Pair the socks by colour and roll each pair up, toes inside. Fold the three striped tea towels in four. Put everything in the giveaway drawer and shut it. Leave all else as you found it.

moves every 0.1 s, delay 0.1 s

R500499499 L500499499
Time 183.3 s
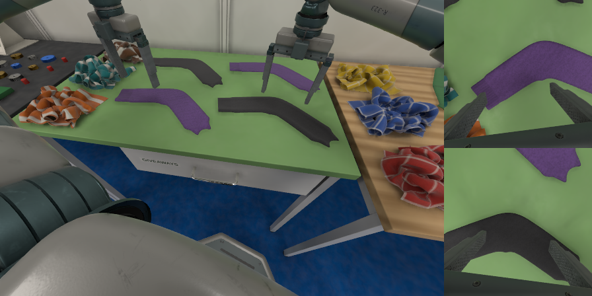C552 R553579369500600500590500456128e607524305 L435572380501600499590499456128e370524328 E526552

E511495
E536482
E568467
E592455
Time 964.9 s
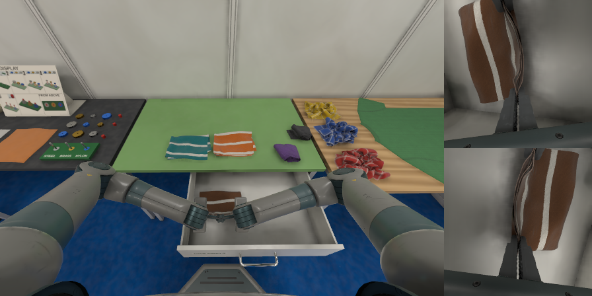C548 R522704329499592539499461592004e601614316 L480704328499592538501538408005e404611317 E500548

Le501503498
hold
R501502498
hold
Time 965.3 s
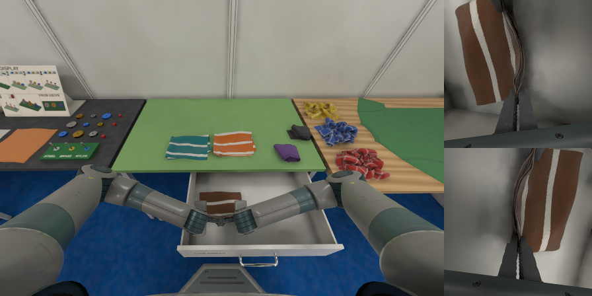C548 R522705328499592540499460592005e601615315 L480705327499592540501540408005e404612316 E500548

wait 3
R500500502499500500510 L500499502499500500510
R500499506498500499517 L500498506499500500518
R500497508 L499497508
R500494508499500500512e498491508 L499494507500500499511
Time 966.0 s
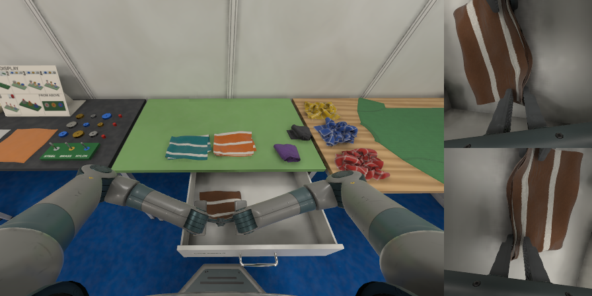C548 R522705328499592539498461592022e601615316 L480705328499592539501539408023e404611317 E500548

R500494504499500500500e500492507 L499493504
R500493501499500500503 L500491502500500499503
R500490497 L500489497499500500500
R500486493499500500503 L500486493499500500503
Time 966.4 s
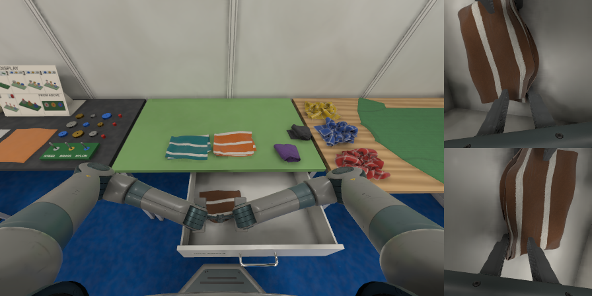C548 R522703330499592538498462592037e601613317 L480703329500592539502539408037e403610317 E500548

R500482489499500500500 L500482489499500500500
R500479488498500500500 L500479487498500500500
R500477489496500500500 L500477489496500500500e498487507
R501476491494500500500 L500476491495500500500e498484510
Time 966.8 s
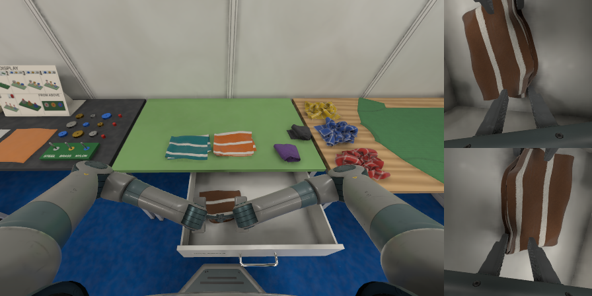C548 R522697327499593537498463593040e602610318 L480697326500593537502537407040e402607318 E500548

R500474494493500500500 L500474494493500500500
R500472495493500499500 L500473495492500500500
R500468497492500499500 L500468498492500500500
R500463500491500499500 L500464500491500500500
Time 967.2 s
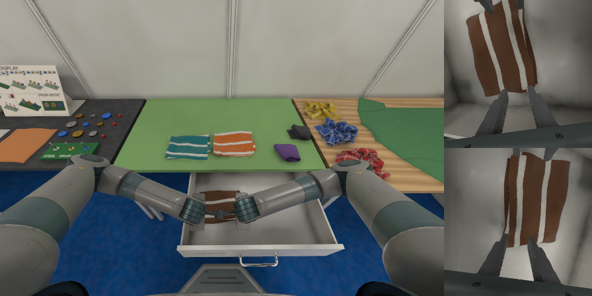C548 R522690325499595531498469595040e603607320 L480690325500595531502531405040e401603321 E500548

R500459504491500500500e505468516 L500459504491500500500
R500456508490500500500 L499457507490500501500
R500457510490500500500 L500457510491500500500
R500459512491500500500 L500459513491500500500
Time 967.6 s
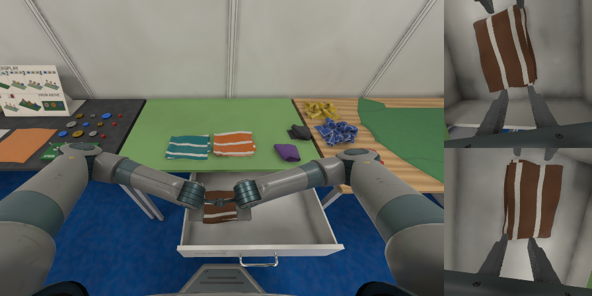C548 R522677327500598520498480598040e604595326 L480677326500598520502520402040e398591326 E500548

R499463515492500500500 L499463515492500500500
R497467517494500500500 L497467518494500500500
R495470521495500500500 L495470521495500500500
R492472524496500500500 L492472524496500500500
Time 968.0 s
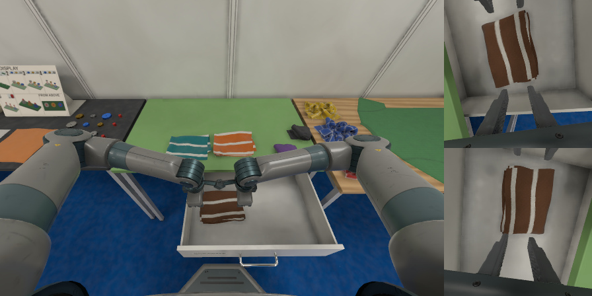C548 R521665332500599511498489599040e605587330 L479665331500599512502512401040e396581328 E500548

R489473527496500500500 L490473527496500500500
R487474530496500500500 L487474531496500500500
R484476534496500500500 L485476534496500500500
R483478537496500500500 L482478537496500500500
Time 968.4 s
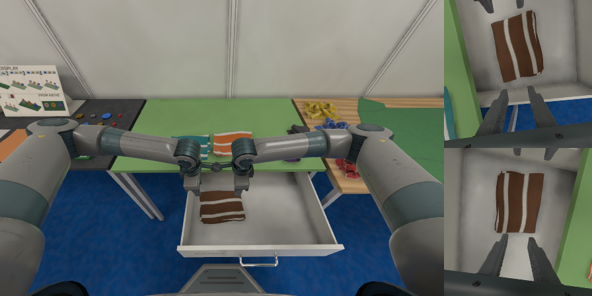C548 R518658339500600507498493600040e602582333 L477658338500600508502508400040e393575329 E500548

R480480540496500500500 L480480540496500500500e490478499
R479482543496500500500 L478482542496500500500e493479500
R477484546496500500500 L476484546496500500500
R477487545497500500500 L477487545496500500500
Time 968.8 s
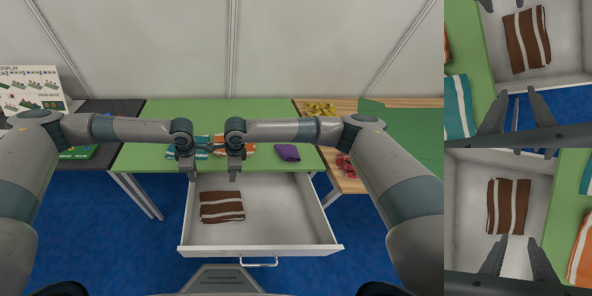C548 R512652352500600502498498600040e596577337 L471652351501600503502503400040e390568328 E500548

R483491533498500500500 L483491533
L490495518
R497497506
hold
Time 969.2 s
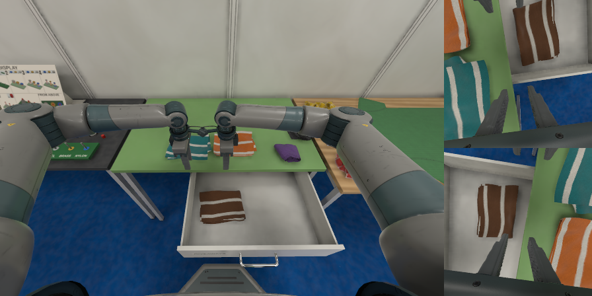C548 R506648363501600498498502600040e587574339 L465648363501600499502499400040e389564327 E500548

hold
hold
R509500514503500500500e504495500 L511500515503500501500
R518499529505500500500 L522499529505500501500
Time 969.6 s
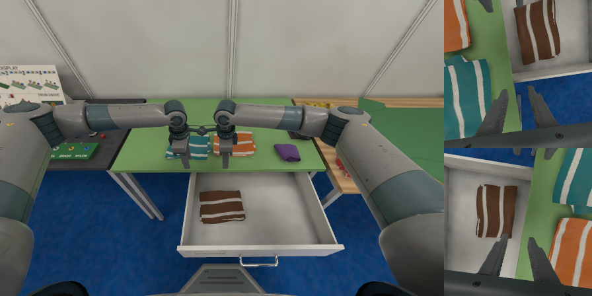C548 R506648364501600499498501600040e587574340 L464648363501600500502500400040e389564328 E500548

R526499541507500501500 L532499540507500501500
R528499544508500501500 L535498543508500501500
R528498543508500501500 L534498543508500500500
R527498542509501500500 L532498542508500500500
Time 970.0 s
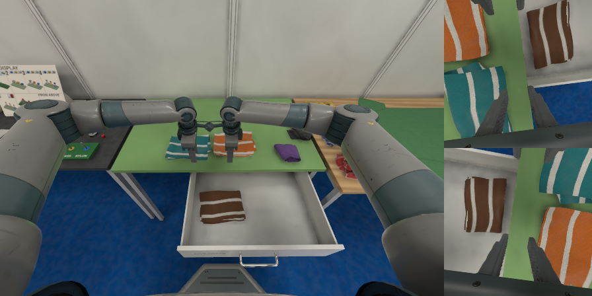C548 R513648376500600506498494600040e592572339 L473648375500600506502506400040e400565334 E500548

R526498540509501500500 L530498540508500500500
R525498539509500500500 L530498538509500500500
R525498537508500500500 L529498536509500500500e535501511
R524499535508500500500 L529499535509500500500e535501510
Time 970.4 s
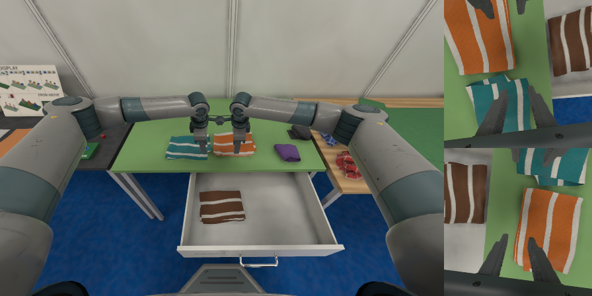C548 R521648389500599515499485599040e596571338 L483648389499599514502514401040e412566338 E500548

R524501534508500500500 L529501534508500500500e536501509
R524505533508500500500 L529505534508500500500
R525510533507500500500 L529510533507500500500
R524515531507500500500e504507497 L527515531507500500500
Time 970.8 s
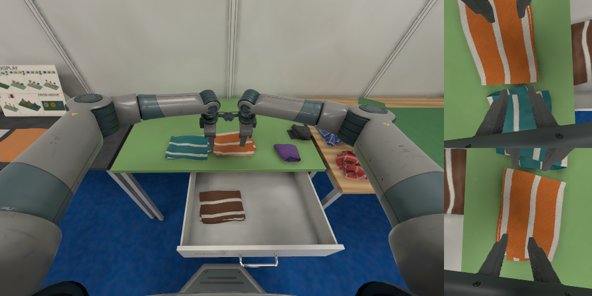C548 R529649401500597523498477597040e598571337 L492649400499597523502523403040e423566341 E500548

R521518526507500500500 L523517526507500500500
R516518520507500500500 L517518520507500500500
R509516512 L510516512
R504514507 L505514506
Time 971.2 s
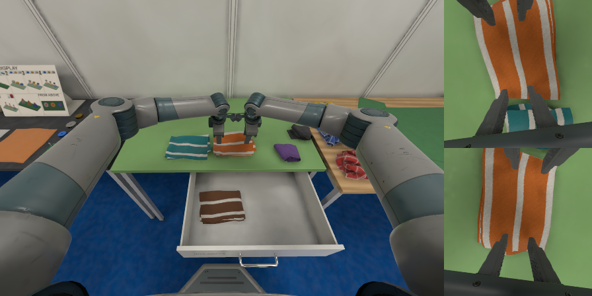C548 R535655409499596529498471596040e600574335 L499655408499596529502529404040e432570341 E500548

R500512503 L501513502
R499511501 L499512501501500500500
R500511500 L499511501
R500510499 L500509500
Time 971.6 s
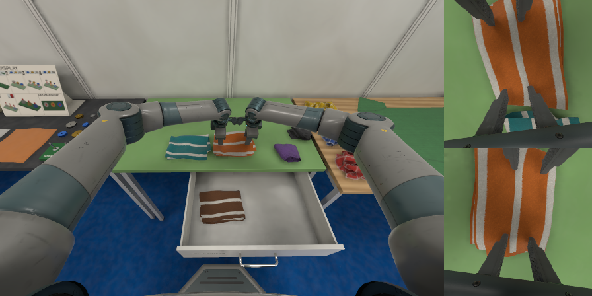C548 R536659411499595531498469595040e599576335 L500659410499595531502531405040e433573341 E500548

hold
hold
hold
hold
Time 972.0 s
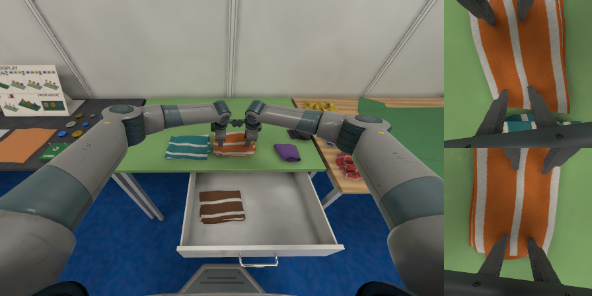C548 R536661411499595531498469595040e599577335 L500661410499595531502531405040e434574341 E500548

hold
hold
R499499499 L499499499
R498498499 L498499498
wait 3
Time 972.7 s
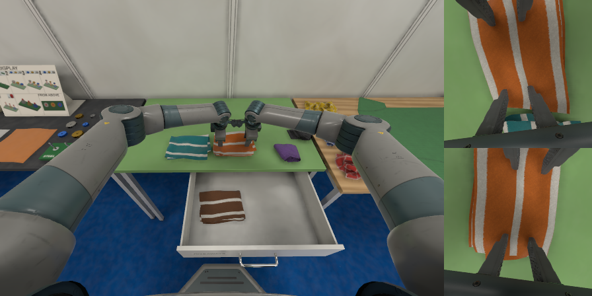C548 R535661411499595531498469595040e599577335 L499661410499595531502531405040e433574341 E500548

hold
L500499499
hold
L500500499
R500499499
hold
R500500498 L499500498
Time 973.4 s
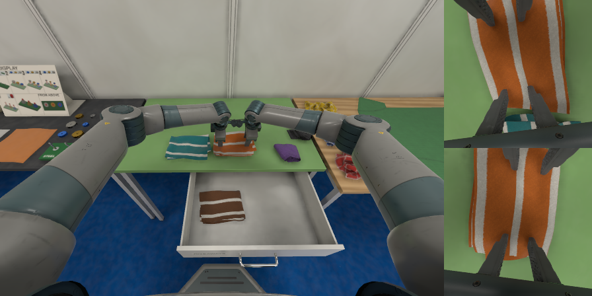C548 R535661411499595531498469595040e598577335 L500662410499595531502531405040e433575341 E500548

R500499496 L499500497
R499499493 L499501494
R500500491 L500500492
R500501489 L500500489
R500501487 L500500486
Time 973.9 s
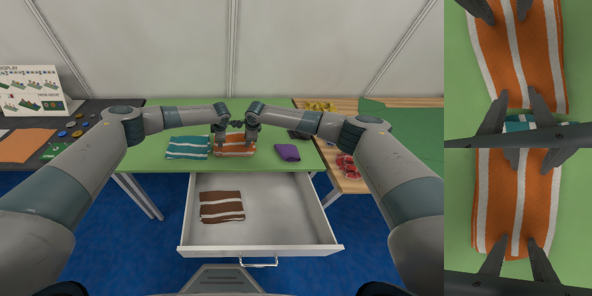C548 R535661409499595531498469595040e600578334 L500662408499595531502531405040e432575340 E500548

R499501484 L499501484
R499502481 L499501481
R499503479 L499501479
R500504477 L500502477
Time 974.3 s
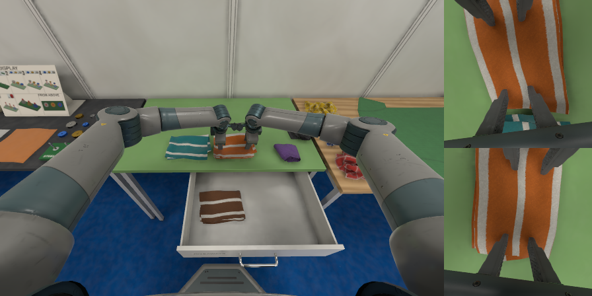C548 R535662404499595531498469595040e603578333 L500662404499595531502531405040e429575340 E500548

R500504475 L500504475
R500505472 L500506473
R500507470 L500507471
R501508468 L499508468
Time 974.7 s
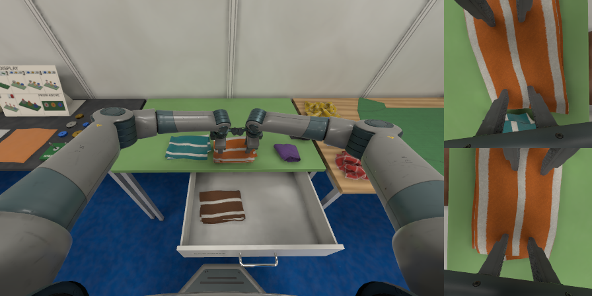C548 R535662397499595532498468595039e607579332 L500663397499595532502532405039e426576340 E500548

R501509466 L499509466
R501510464 L499510464
R501511462 L499511462
R501511466 L500512466
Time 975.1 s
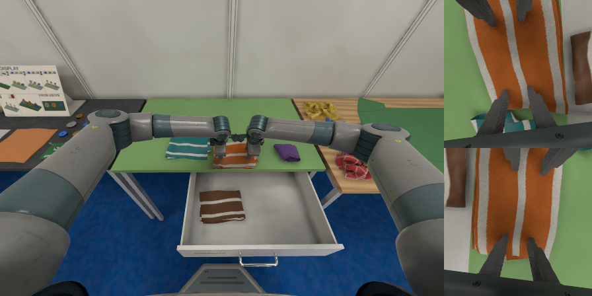C548 R536662388499595532499468595038e611581330 L500663388499595532502532405038e423577339 E500548

R501511476
L499512487
L498512493499500500500
hold
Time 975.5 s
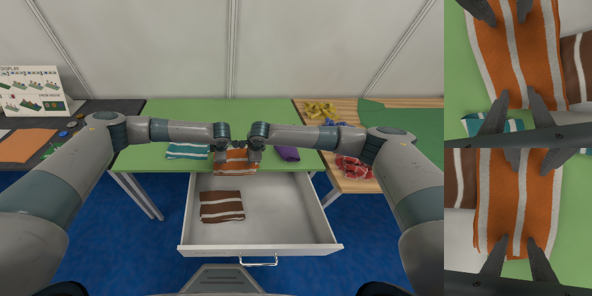C548 R536663382499595532499468595038e613581329 L500663382499595532502532405037e421578339 E500548

hold
hold
hold
R501508497 L499508497
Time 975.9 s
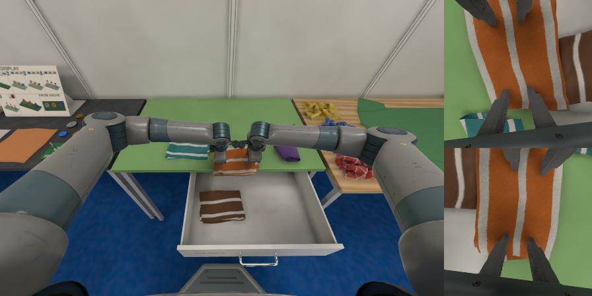C548 R536662382499595531499469595038e613581329 L500663381500595532502532405037e421578339 E500548

R501505496 L499506496
R501505492 L499505494
R501505487 L499505490
R501505484 L499505487
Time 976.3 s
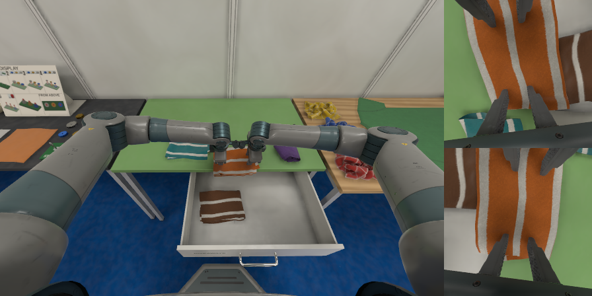C548 R536662380499595531498469595039e613581328 L500663380499595531502531405039e421578339 E500548

R501505483 L499505486
R500505487 L499505489
hold
hold
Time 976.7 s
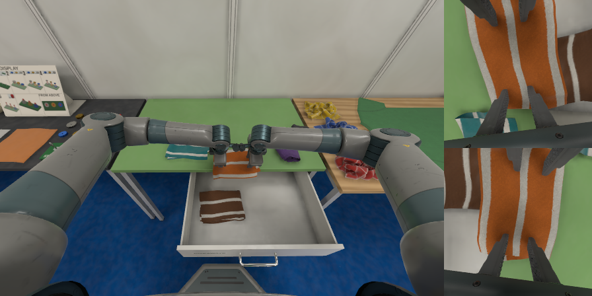C548 R536662376499595531498469595039e615582327 L500663377499595531502531405039e420578338 E500548

hold
hold
hold
hold
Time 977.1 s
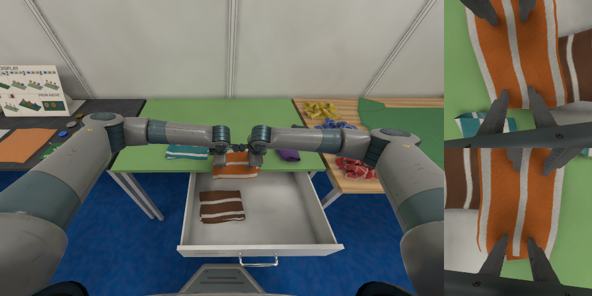C548 R536662376499595531498469595039e615582327 L500663376499595531502531405039e420578338 E500548

R501503498500500500506 L499503498500500500506
R501492501503500500500 L499492499503500500500
R501482503506500500506 L499481501505500500506
R501475506508501500500 L499474503508500500500e497485503
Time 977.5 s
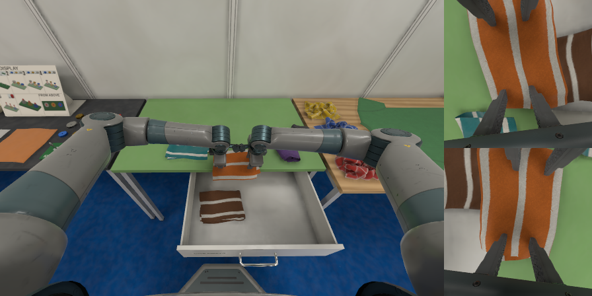C548 R536661376499594533498467594050e615581326 L500661376499594533502533406050e419577338 E500548

R500474504510500500505 L500473502510500500505
R500482500512500500500 L499481498513500500500
R500490495515500500505 L499489494515500500505
R500495488517500500500e507511491 L499495488517500500500
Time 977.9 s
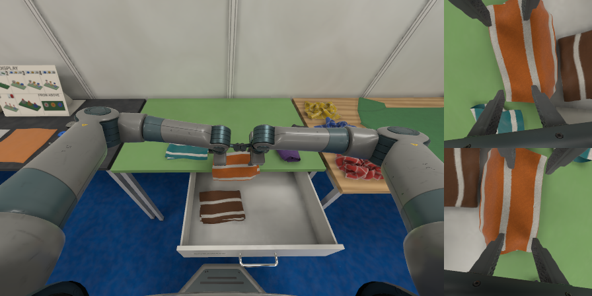C548 R536654377499590543499457590060e617580326 L500654376499590543502543410060e418574339 E500548

R500496482519500500505e507514490 L500496482518500500505
R499495476519500500500e506518489 L501496476519500500500
R499496472519500500505 L501495472519500500505
R499495472519500501500 L501495472519500500500
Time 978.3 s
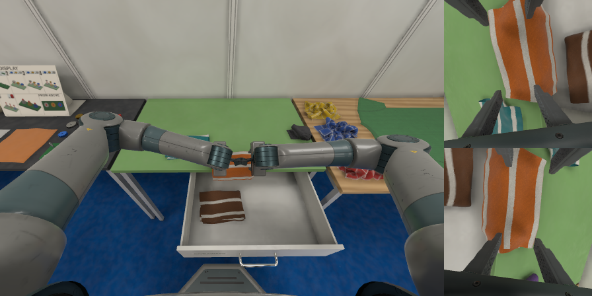C548 R536653370499579562499438579070e620586322 L500653370499579562501562421070e419579338 E500548

R500496474519500501505 L500496474519500500505
R500499478519500500500 L500499477519500500500
R499503480519500500505 L500503480519500500505e518524495
R499509482519500500500 L500509482519499500500e519527494
